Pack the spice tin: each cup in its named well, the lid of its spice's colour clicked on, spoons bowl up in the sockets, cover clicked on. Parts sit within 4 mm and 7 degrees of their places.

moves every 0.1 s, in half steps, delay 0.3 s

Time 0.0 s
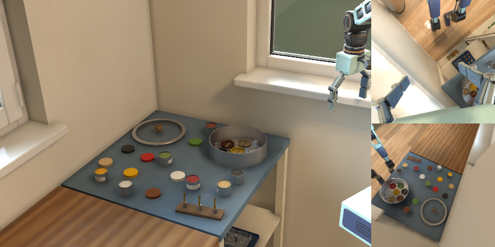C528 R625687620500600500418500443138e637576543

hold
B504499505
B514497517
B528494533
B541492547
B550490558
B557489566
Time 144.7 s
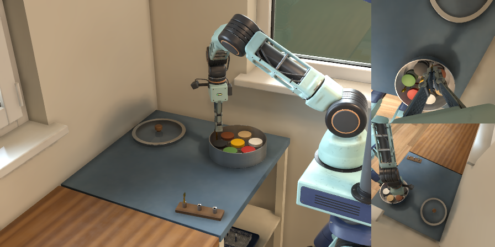C528 R519726657501600499491501600003e531614582

R500512500
R500508500
hold
hold
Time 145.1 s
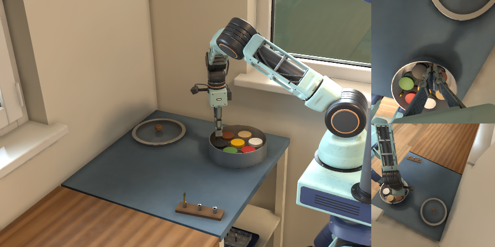C528 R519730657501600499491501600003e531616583

hold
R500500500500500500510
R500500500500500500506
hold
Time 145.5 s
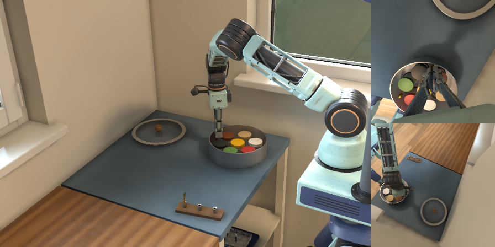C528 R519731657501600500491500600003e531616583

hold
R500498500
R500486500
R500472500
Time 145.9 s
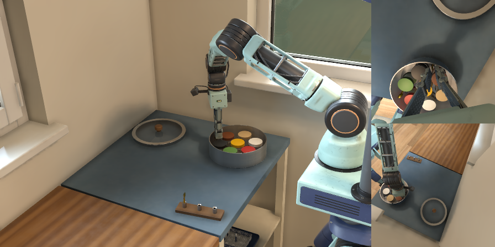C528 R519731657501600500491500600012e531616583

R500462500
R498458496500498500510
R491462472500486500500
R482472443500472500500
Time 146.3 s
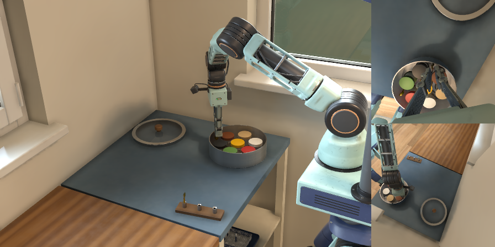C528 R519726657501600500491500600012e532613582

R472484423500464500500
R468492413500462500500e504468436
R468498409500462500500
R468498411500462500500
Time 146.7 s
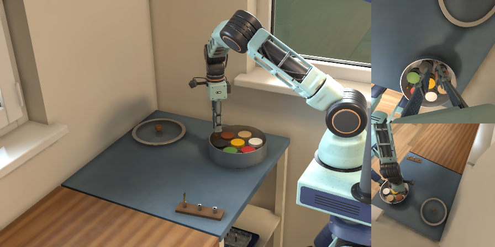C528 R516719649500600500478500597022e534605573

R470498413498462500500
R468498413498462500500
R468498413498462500500
R468500411498460500500
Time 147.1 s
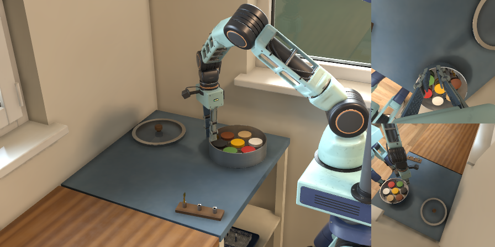C528 R509718629500600501450499587022e537598560

R468500413500462500500
R470498413500462500500
R468498411498462500500
R470498413498462500500
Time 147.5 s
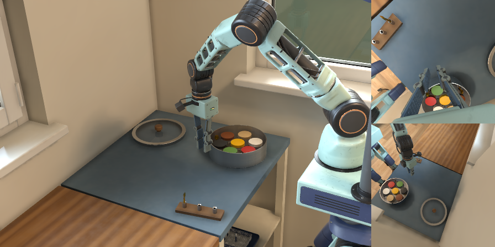C528 R503718610500600500427500569022e540594551

R468498413498462500500e511494460
R468500411498462500500
R468502415500462500500
R470502419500464500500
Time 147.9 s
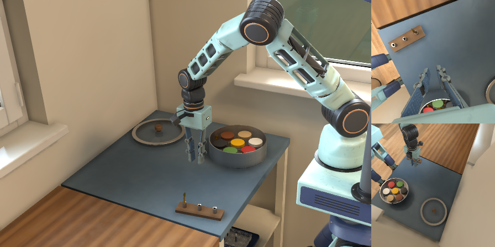C528 R496718591500600500411500545022e544591542

R476504427498468500500
R480510441498474502500
R487514468498484502500
R494516486
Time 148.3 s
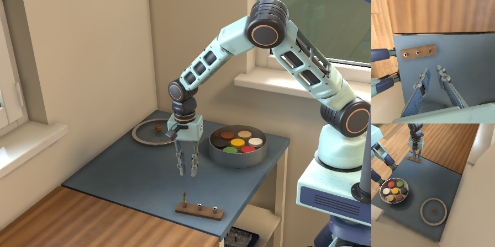C528 R490718572500600500402500518022e545591535

R498512496500498500500
hold
hold
hold
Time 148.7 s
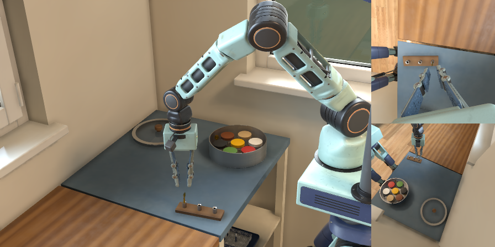C528 R487721566499600500400499508022e544592534

hold
R500518500
R502536500
R500538500
R500530500
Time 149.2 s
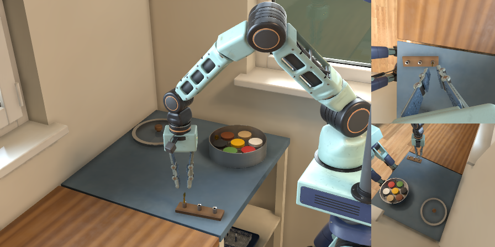C528 R487723566499600500400499508022e543593534

R500518500
hold
R500502500
R500500500500500500478
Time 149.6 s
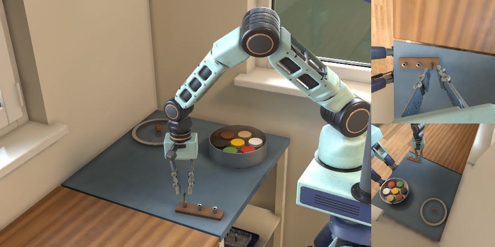C528 R487729566499600500400499508022e540596535

hold
hold
hold
hold
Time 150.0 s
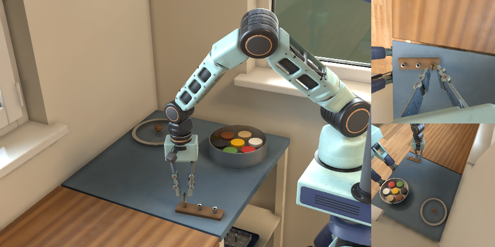C528 R488730566500600500400500508016e540596535

hold
R500498500
R500490500
R500478500
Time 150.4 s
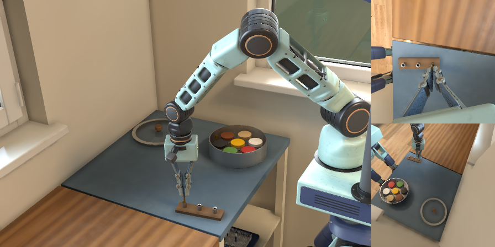C528 R488730566499600500400499508003e540596535

R500466500
R500456502500498500500
R506442510500488500500
R517434524500478500500
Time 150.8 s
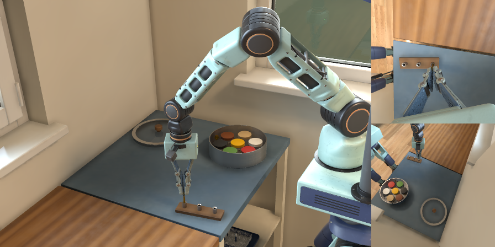C528 R488726566499600500400499508003e542594535

R535448547498472498500
R546468567500466498500
R552488577500464500500
R556498580500464500500e517486542
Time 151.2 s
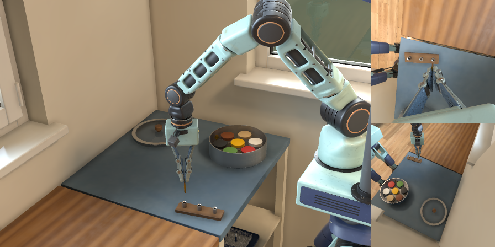C528 R490714569499600500400499496003e550586539

R558502580500464498500
R556504580502464498500
R556502580502462500500
R558502580500462500500
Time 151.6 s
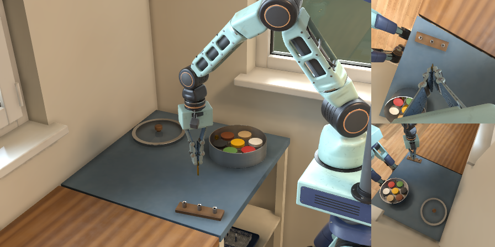C528 R502711586499600499404499471003e555583549

R556502578500464500500
R556504578500464500500
R556504576500464500500
R558502580502464500500
